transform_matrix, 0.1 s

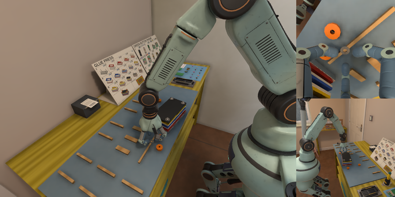R 383 164 39, 0 0 -100, 96 28 0, 32, tips 0 -24 133, 21 11 133, -21 12 133. Base. Camera 160 536 575, 43 -70 -58, -87 -49 -5
matrix: -0.281 0.960 0.001 0.383 0.960 0.281 -0.001 0.164 -0.001 0.001 -1.000 0.039; gripper: 0.032; thumb: 0.000 -0.024 0.133; index: 0.021 0.011 0.133; middle: -0.021 0.012 0.133
base: 0.000 0.000 0.000

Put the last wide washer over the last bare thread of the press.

matrix: -0.281 0.960 0.002 0.382 0.960 0.281 -0.001 0.163 -0.001 0.001 -1.000 0.033; thumb: 0.000 -0.023 0.133; index: 0.021 0.012 0.133
